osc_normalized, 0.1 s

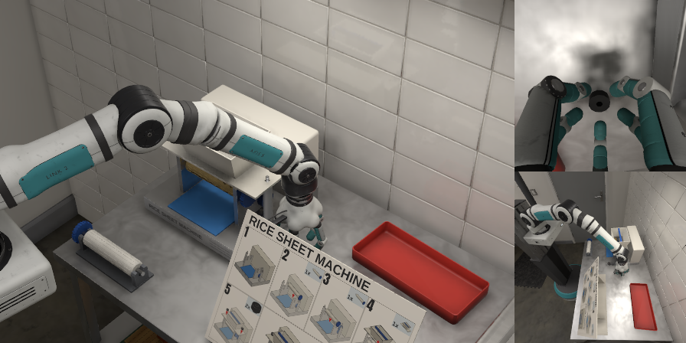R 736 -133 31, 5 5 -100, 81 59 7, 49, tips 0 -32 147, 31 -10 146, 19 26 146, -19 26 147, -31 -10 147. Base. Camera -195 -1189 1438, 47 60 -65, 78 -63 -3

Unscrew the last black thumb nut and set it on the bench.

[-0.002, 0.001, 0.113, 0.000, 0.000, -0.021, 0.47, 0.000, 0.000, 0.000, 0.000, 0.000, 0.000, 0.000, 0.000, 0.000, 0.000, 0.000, 0.000, -0.006, -0.001, 0.000, 0.000, 0.000, 0.000]
